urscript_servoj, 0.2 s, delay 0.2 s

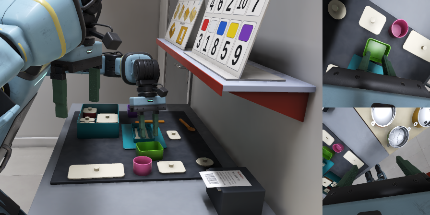R joints 157 73 -86 126 127 -115 89, 311 -332 1139, -1 0 -100, -45 -90 1, 110. L joints 113 19 -81 97 86 -82 2, 500 -11 939, 6 -27 -96, -97 -26 1, 34. Torso joints 391. Base. Camera 375 -954 1330, 16 94 -30, 99 -15 5
servoj([2.7455, 1.2676, -1.5043, 2.2047, 2.2114, -2.0068, 1.5511]) # right
rq_move(0) # right
servoj([1.9719, 0.3402, -1.4089, 1.6948, 1.5081, -1.4296, 0.0347]) # left
rq_move(177) # left
set_torso([0.391])
set_base([0.000, 0.000, 0.0000])

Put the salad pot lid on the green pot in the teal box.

servoj([2.7476, 1.2652, -1.5026, 2.2042, 2.2142, -2.0066, 1.5541]) # right
servoj([1.9934, -0.0039, -1.4566, 1.2019, 1.4980, -1.4497, -0.1142]) # left
set_base([0.000, 0.000, -0.0001])
